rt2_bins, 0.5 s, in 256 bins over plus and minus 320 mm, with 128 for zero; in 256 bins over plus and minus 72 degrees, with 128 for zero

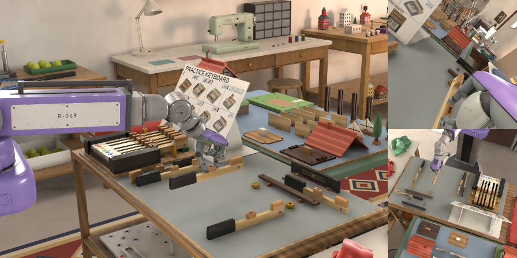R 649 -33 120, 0 0 -100, 100 10 0, 5, tips 15 28 122, 16 64 122, 7 32 71, -8 28 65, -17 31 57. Base. Camera -21 -1326 714, 41 86 -31, 90 -44 -4

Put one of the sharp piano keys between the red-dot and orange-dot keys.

0 127 174 136 128 128 128 255 128 128 128 128 128 128 128 128 128 128 128 128 128 128 128 128 128 128
